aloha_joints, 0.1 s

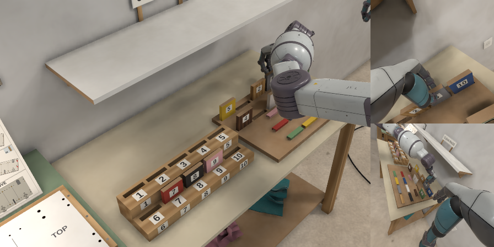R joints 11 62 39 118 88 -87 -19, 508 -531 1081, 0 0 -100, 83 55 0, 119, tips 21 -14 152, 30 130 154, 6 130 155. L joints 95 0 -86 68 37 -69 68, 829 -251 859, 0 0 -100, -99 12 0, 10, tips 21 -42 153, 30 -72 154, 5 -73 154. Torso joints 472. Base. Camera 98 1066 1824, 53 -55 -64, -75 -66 -7
[1.656, 0.003, -1.503, 1.178, 0.646, -1.213, 1.183, 0.08, 0.021, -0.042, 0.153, 0.030, -0.072, 0.154, 0.005, -0.073, 0.154, 0.186, 1.090, 0.686, 2.051, 1.538, -1.527, -0.338, 1.00, 0.021, -0.014, 0.152, 0.030, 0.130, 0.154, 0.006, 0.130, 0.155, 0.472, 0.000, 0.000, 0.000]

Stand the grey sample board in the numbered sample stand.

[1.668, 0.007, -1.491, 1.192, 0.655, -1.233, 1.177, 0.00, 0.022, -0.057, 0.148, 0.029, -0.063, 0.151, 0.006, -0.067, 0.152, 0.186, 1.090, 0.686, 2.052, 1.538, -1.527, -0.338, 1.00, 0.021, -0.014, 0.152, 0.030, 0.130, 0.154, 0.006, 0.130, 0.155, 0.472, 0.000, 0.000, 0.000]
